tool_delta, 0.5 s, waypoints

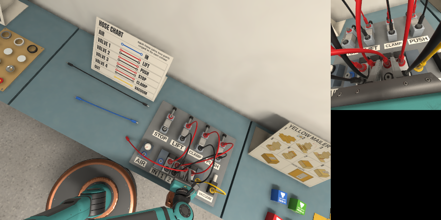R 249 875 -29, 31 64 70, 92 0 -40, 27. Base. Camera 961, 16 94 31, 99 -17 0

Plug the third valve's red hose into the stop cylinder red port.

R518483386501499494500 B500500500
